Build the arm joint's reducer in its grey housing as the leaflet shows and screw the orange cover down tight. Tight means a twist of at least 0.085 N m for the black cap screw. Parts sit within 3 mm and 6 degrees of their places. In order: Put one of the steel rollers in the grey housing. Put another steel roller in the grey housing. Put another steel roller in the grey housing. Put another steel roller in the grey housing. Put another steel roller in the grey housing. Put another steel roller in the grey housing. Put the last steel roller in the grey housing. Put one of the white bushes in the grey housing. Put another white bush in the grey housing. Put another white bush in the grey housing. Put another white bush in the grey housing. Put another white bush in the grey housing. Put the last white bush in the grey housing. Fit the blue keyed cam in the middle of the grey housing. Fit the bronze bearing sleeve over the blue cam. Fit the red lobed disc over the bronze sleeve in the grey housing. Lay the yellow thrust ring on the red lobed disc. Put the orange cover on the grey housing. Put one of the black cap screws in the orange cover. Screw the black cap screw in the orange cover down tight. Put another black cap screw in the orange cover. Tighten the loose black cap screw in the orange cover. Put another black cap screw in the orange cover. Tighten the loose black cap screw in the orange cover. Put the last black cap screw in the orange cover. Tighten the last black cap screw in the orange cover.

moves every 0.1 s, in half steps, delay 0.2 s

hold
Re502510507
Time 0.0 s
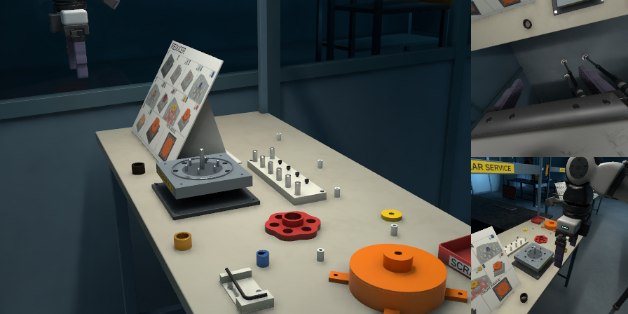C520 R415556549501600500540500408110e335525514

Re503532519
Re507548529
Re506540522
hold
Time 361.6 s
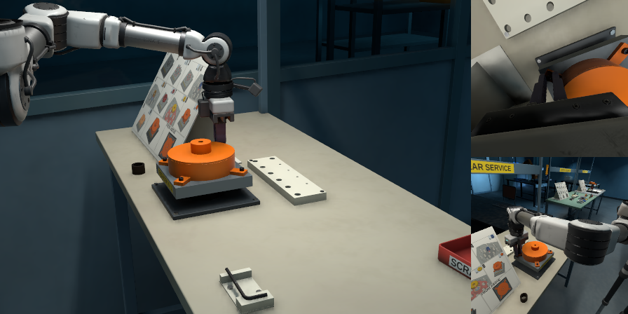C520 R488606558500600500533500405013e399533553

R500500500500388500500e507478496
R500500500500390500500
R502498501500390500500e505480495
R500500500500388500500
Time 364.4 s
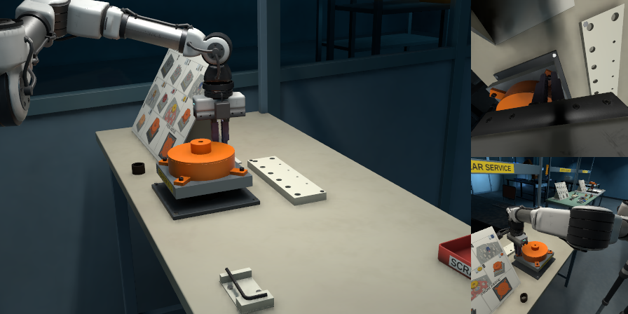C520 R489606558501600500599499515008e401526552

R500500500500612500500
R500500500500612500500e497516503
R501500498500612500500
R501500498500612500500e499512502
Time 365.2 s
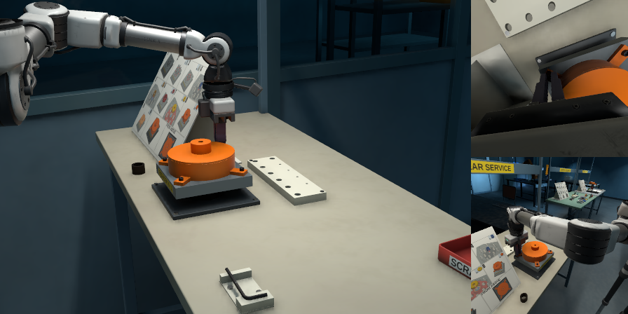C520 R488606558500600500516500401008e399533553

R501498498498588499510
R501498498498548499505
hold
hold
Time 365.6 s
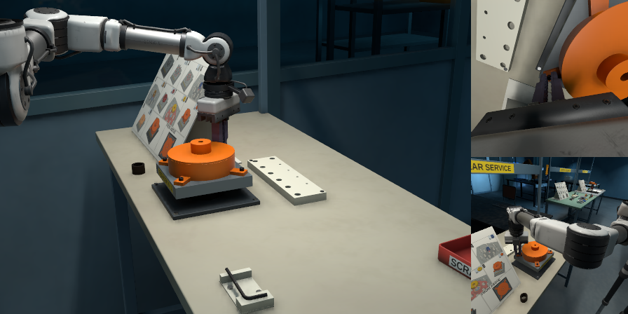C520 R488606558500600500447500415008e399536554

R499500498500476500500
R499500498500436500500e501486498
R500500500500402500500
R500500500500390500500
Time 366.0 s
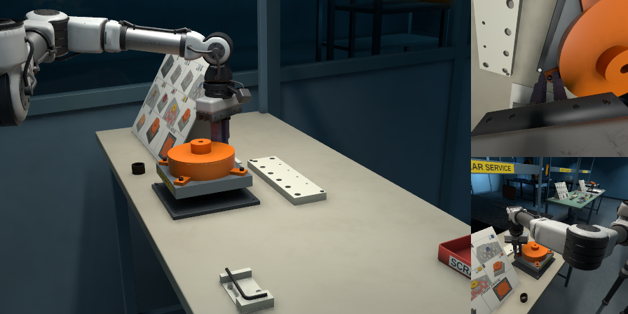C520 R489606558500600500445500416013e399536554

R500500500500388500500e501488498
R500500500500388500500
R501500498500388500500e503480497
R500500500500388500500
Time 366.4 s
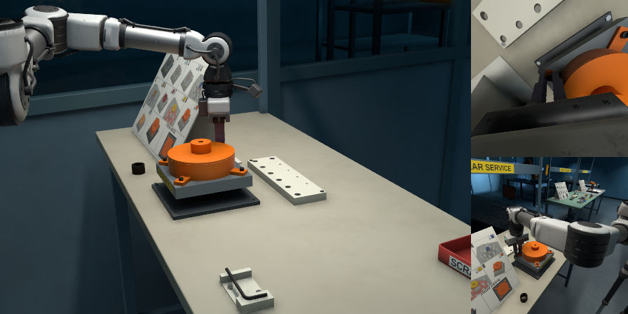C520 R488606558501600500514499401013e399534553

R500500500499388502500e507478496
R500500500499388502500
R500500500502390501500
R500500500502390501500e503482497
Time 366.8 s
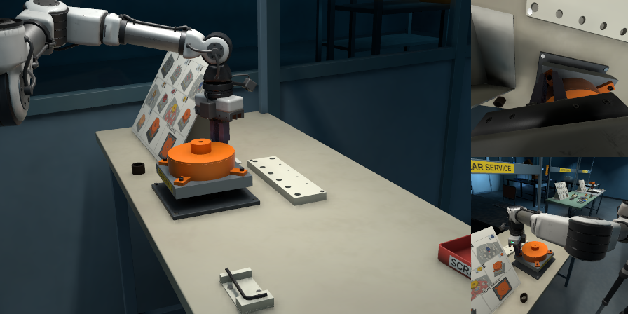C520 R488606558500600500579499439013e400530553

R500500500500388500500
R500500500500388500500e505480495
R500500500500388500500e506476493
R500498500500388500500
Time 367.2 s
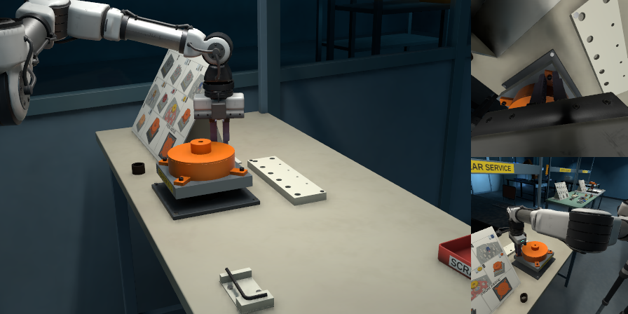C520 R488606558500600500599500512013e401527552

R500500500500412500500
R501500498500454500500
R500500500500486500500
hold
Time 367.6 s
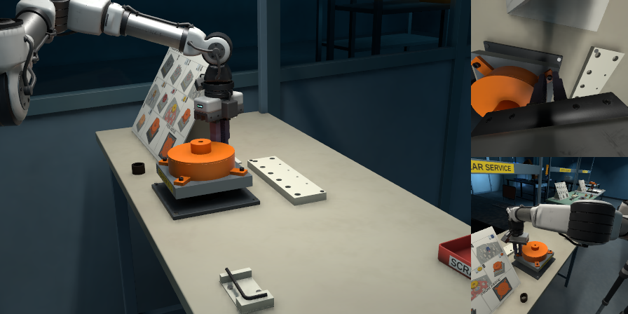C520 R488606558500600500566500575013e402523551

hold
R500500500500500500487
hold
hold
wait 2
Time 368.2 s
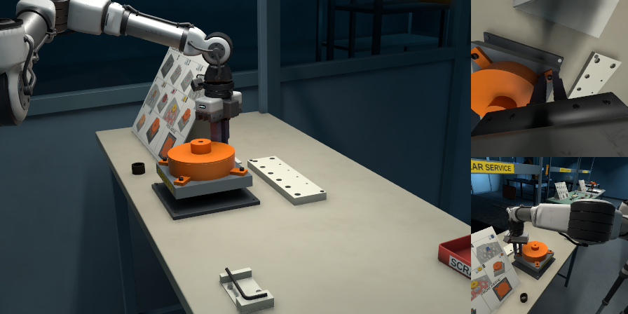C520 R489606558500600500561500579013e402523551

hold
R498500499500524500500e500500500
R498500499500566500500
R498500499500598500500e495516505
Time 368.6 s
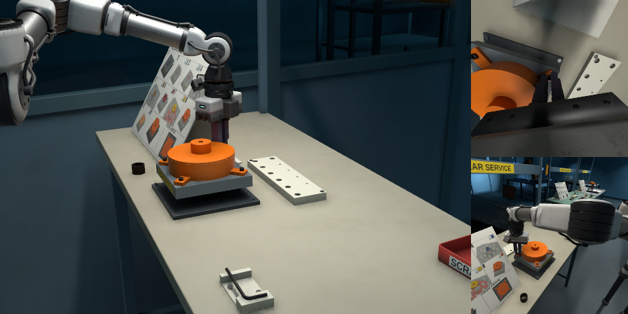C520 R489606558500600500562500579008e402523551

R501500498500610500500
R500500500500612500500e495518505
R500500500498612499500
R500500500498612499500e497516503
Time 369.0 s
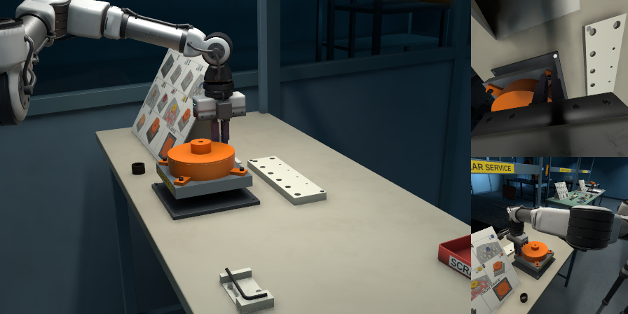C520 R489606558500600500597500524008e401526552

R500500500500610500500
R501500498500612500500
R501500498500612500500e497518503
R501500498500612500500
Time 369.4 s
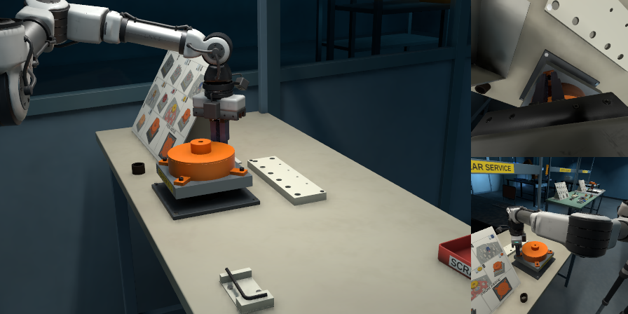C520 R488606558500600500581500441008e400531553

R501500498500612500500e499512502
R501500498498612499500
R501500498498612499500e499512502
R501498498498612499500
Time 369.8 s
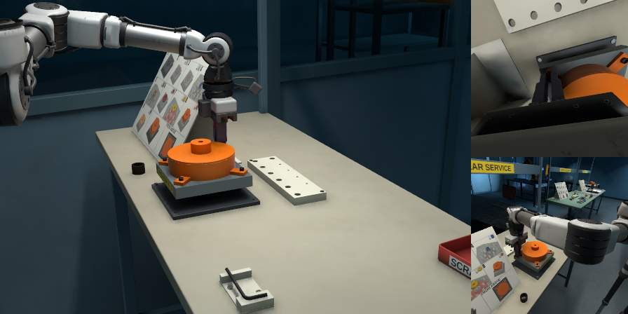C520 R488606558500600500516500401008e399534553

R501498498500612500500e499512502
R501498498498588499510
R501498498498546499505
hold
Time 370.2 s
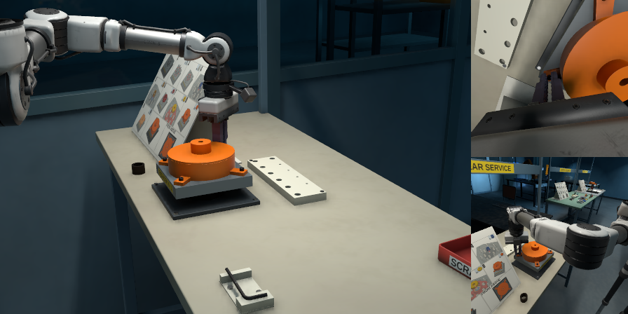C520 R488606558500600500451500413008e399536554

hold
R501498498500500500500
R500500500
R500502500500476500500e502490499
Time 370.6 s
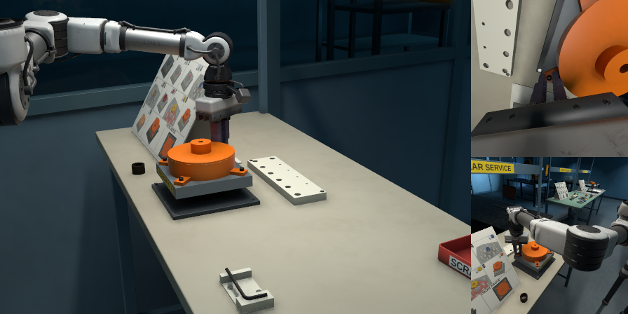C520 R488606558500600500441500419013e399537554

R500500500500434500500
R500500500500402500500e501486498
R500500500500390500500
R500500500500390500500e501488498
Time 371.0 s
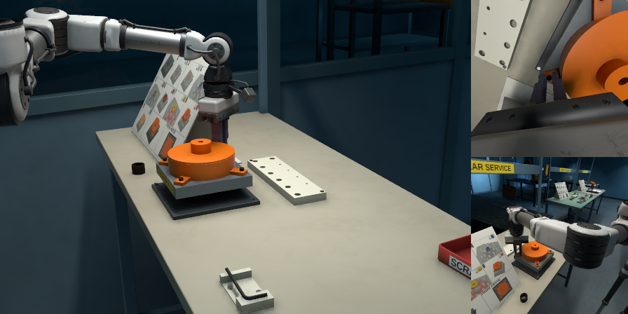C520 R488606558500600500466500406013e399535554

R500500500500388500500
R500500500500388500500e505482497
R500500500500388500500
R500500500500390500500e503482497
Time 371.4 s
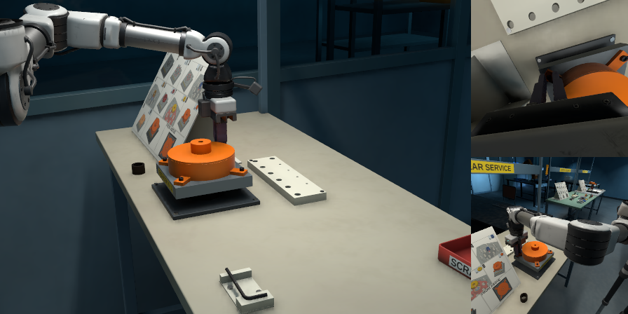C520 R488606558501600500542499409013e399533553

R500500500499388502500
R500500500499388502500e505478495
R500500500500388500500
R500500500502390501500e504478495
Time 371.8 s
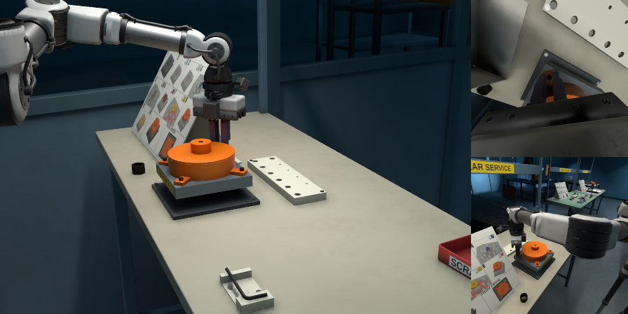C520 R488606558500600500593500464013e400530553

R498500499500388500500
R500500500500388500500e505480495
R500498500500388500500
R501498498500412500500e508478494
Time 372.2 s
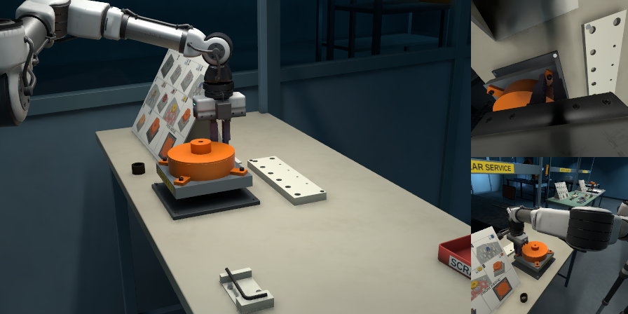C520 R488606558500600500592500540013e401526552

R501500498500454500500
hold
hold
R500500500500500500487
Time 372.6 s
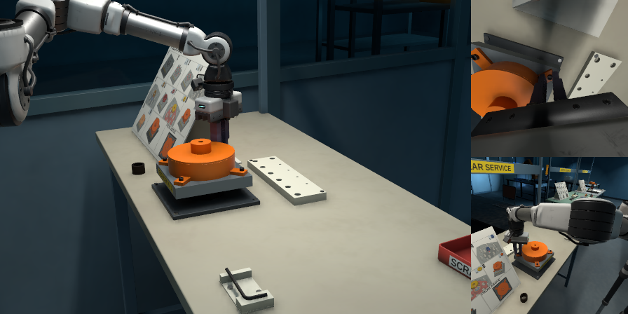C520 R488606558500600500562500579013e402522551

hold
hold
hold
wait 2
R498500499500508500500
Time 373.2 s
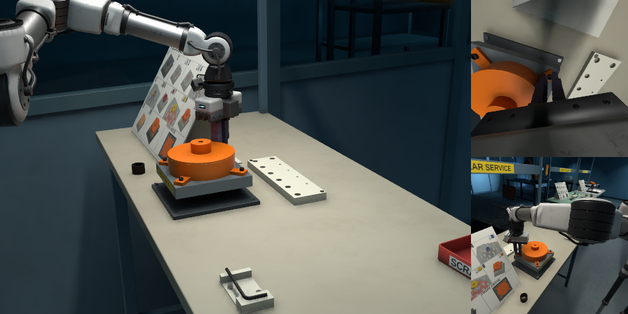C520 R489606558500600500561500579008e402522551

R498500499500544500500
R498500499500582500500e496516505
R498500499500606500500
R500500500500612500500e496520505
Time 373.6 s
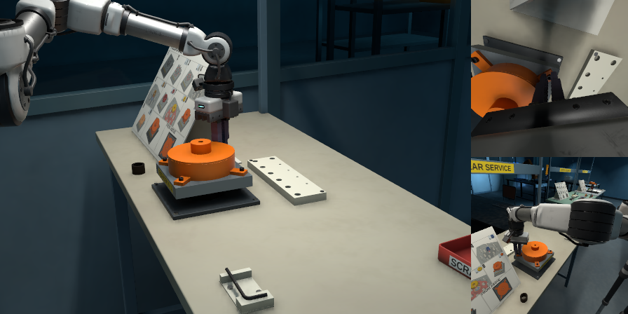C520 R489606558501600500570500572008e401523551

R500500500500612500500
R500500500500610500500e497518503
R500500500500610500500
R500500500500612500500e499518504
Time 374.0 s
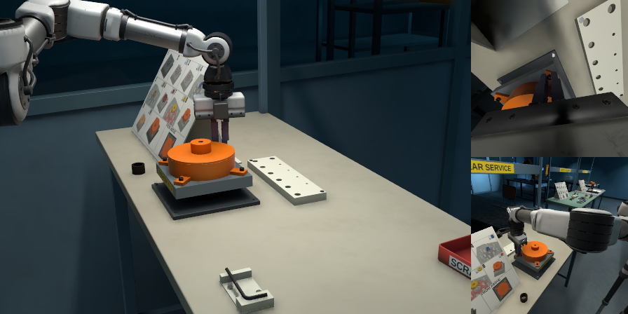C520 R488606558501600500600499505008e400527552

R500500500500612500500
R501500498500612500500e501512502
R501500498500612500500
R501500498500612500500e499512502
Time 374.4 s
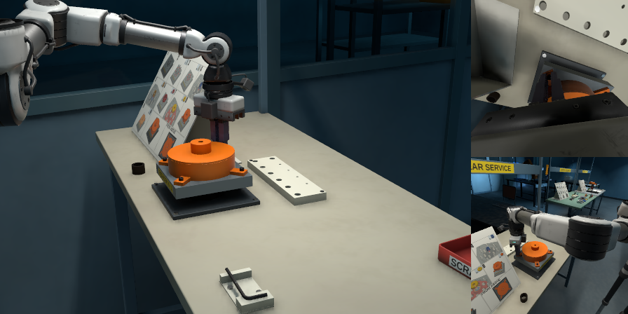C520 R488606558501600500575500434008e399531553

R501500498500610500500
R501500498500610500500e499510502
R501500498498612499500
R501500498498606499510e499512502
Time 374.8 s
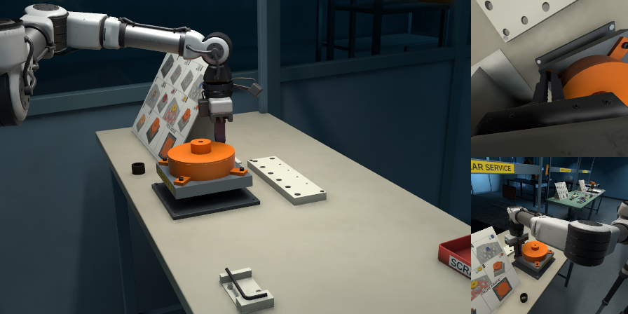C520 R488606558501600500507500400008e399534554

R501500498500568500505
R501500498500528500500
hold
hold
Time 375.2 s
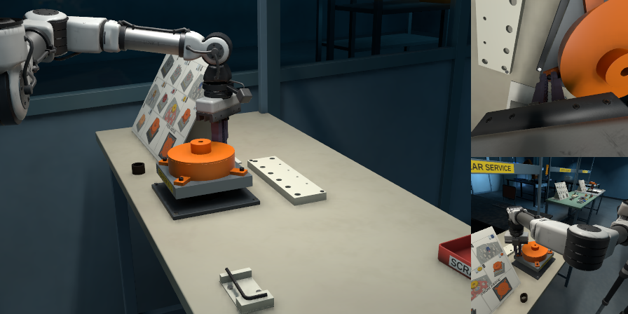C520 R488606558501600500443500418008e399536554

hold
R501500498500492500500
R500500500500456500500
R500500500499416502500e501488498
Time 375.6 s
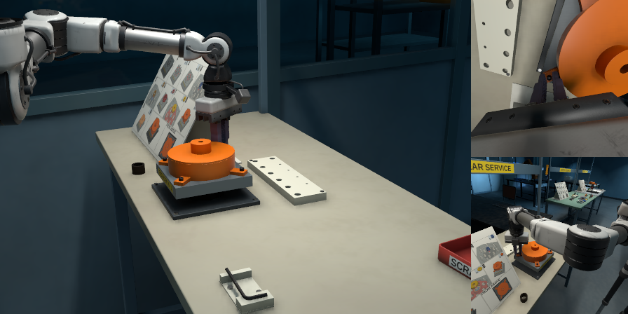C520 R488606558501600500441500419013e399536554

R500500500499394502500
R500498500500390500500e505482497
R500500500500388500500
R500500500500388500500e505482497
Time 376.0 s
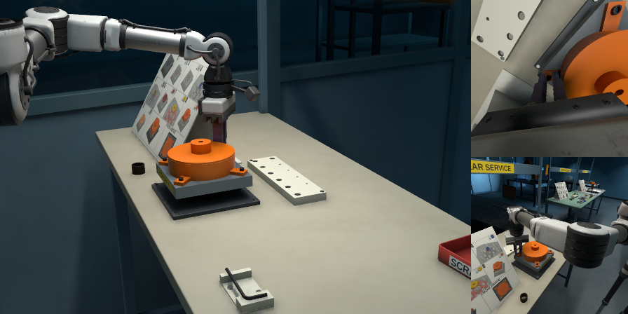C520 R488606558500600500485500401013e399535554

R500500500500388500500
R500500500502388501500e503482497
R500500500500388500500
R500500500500388500500e503482497
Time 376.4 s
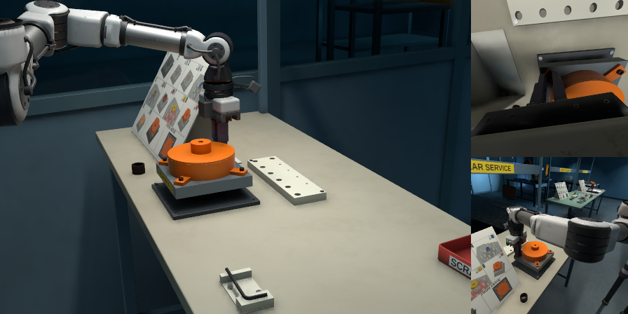C520 R488606558500600500558500419013e400532553

R500500500500388500500
R500500500500388500500e505478495
R500500500500388500500
R500500500500388500500e504478495
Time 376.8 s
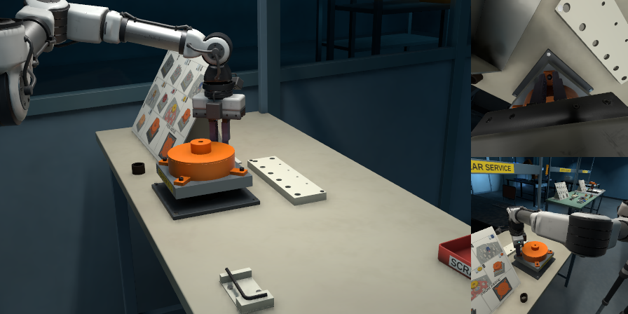C520 R488606558500600500599500484013e400529553

R500500500500390500500
R500498500500396500500e506476493
R501500498500432500500
R500500500500472500500
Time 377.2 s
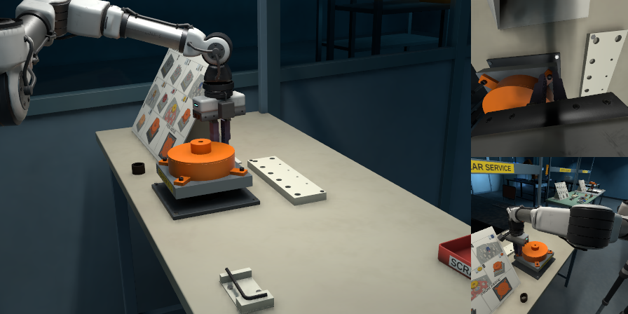C520 R488606558500600500582500557013e401525552

hold
R500500500500500500500
hold
hold
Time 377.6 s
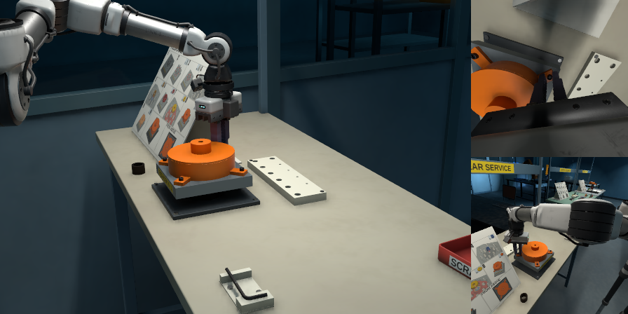C520 R488606558501600500561500579013e402523551

R500500500500500500487
hold
hold
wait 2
R498500499
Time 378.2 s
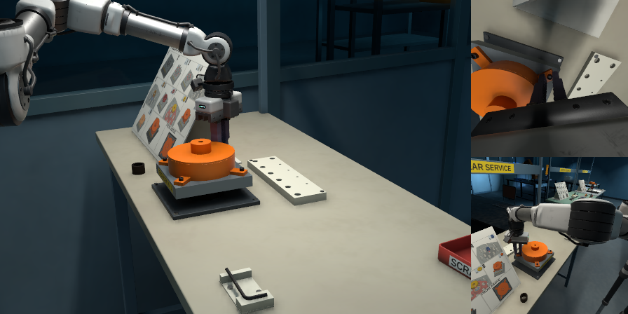C520 R489606558500600500561500579012e402523551

R498500499500524500500
R498500499500566500500
R498500499500602500500e496520505
R498500499500614500500
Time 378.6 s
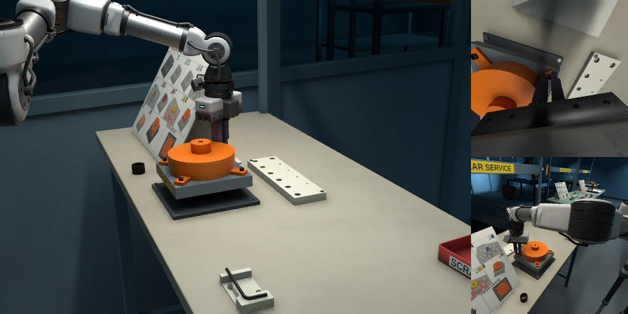C520 R489606558501600500565500576008e402523551

R500500500500616500500e495518505
R500500500500616500500
R500500500500616500500e499516504
R500500500500616500500
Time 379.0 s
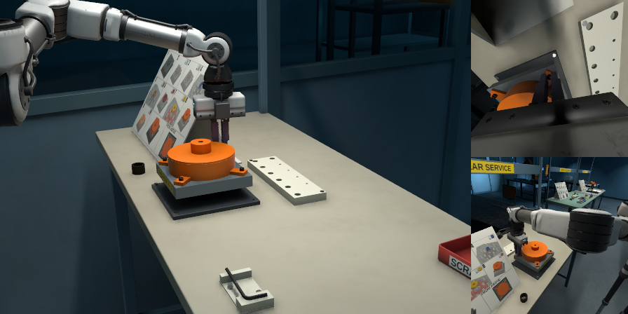C520 R489606558501600500599499513008e400527552

R500500500500602500500
R500500500500580500500e499510502
R500500500500562500500
R500500500500554500500
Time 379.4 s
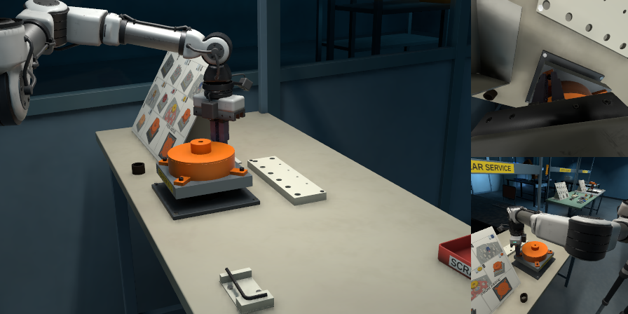C520 R488606558501600500579500439008e399531553

R501500498500554500500
R501500498500554500500e502506501
R501500498500554500500
R500500500500498500500
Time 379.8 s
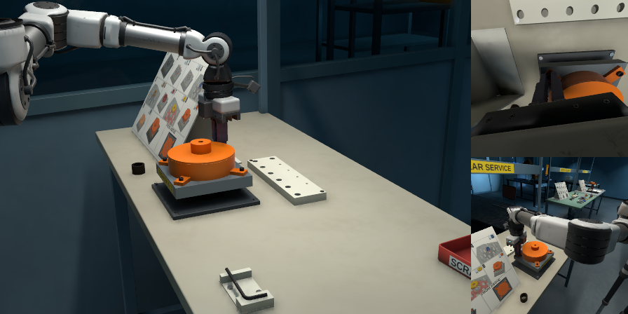C520 R488606558500600500544500410008e399533553

hold
hold
hold
hold
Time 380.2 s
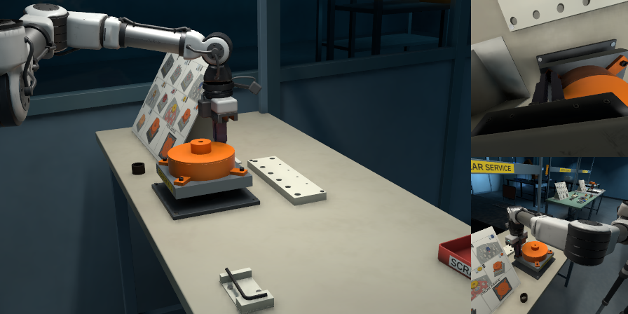C520 R488606558500600500540500408008e399534553

R500500500500522500500
R500500500500544500500e502500501
R500500500500558500500
R500500500500560500500
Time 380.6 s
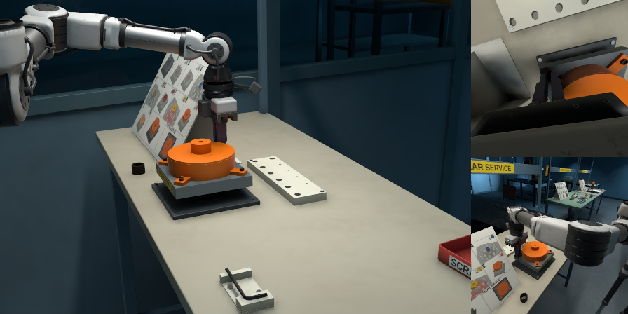C520 R488606558500600500528500404008e399534553

R501500498500560500500
R501500498500560500500
R501500498500558500500e502504501
R501500498498558499500
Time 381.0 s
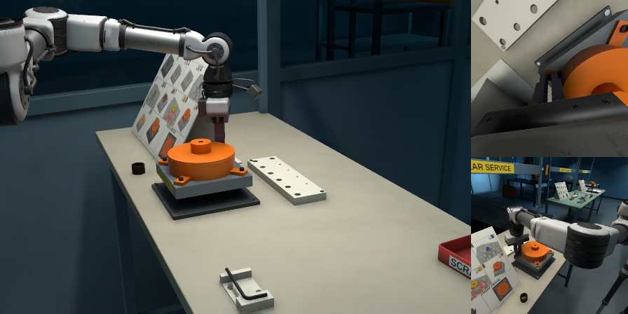C520 R488606558500600501492501400009e399535554

R501500498498560499500
R501500498500556500500e502504501
R498500499500536500500
hold
